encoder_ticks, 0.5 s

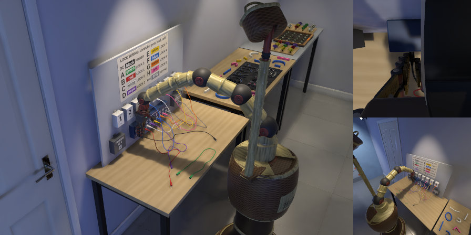R joints -26 43 21 62 -2 47 10, 724 330 111, 12 3 -99, 29 -96 0, 10. Torso joints 240. Base. Camera -832 1452 1453, 62 -57 -54, -67 -74 1
1755,2532,2286,2759,2030,2580,2161,10,240,0,0,2048

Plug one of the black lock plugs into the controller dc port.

1756,2542,2280,2745,2030,2578,2160,0,240,0,0,2048
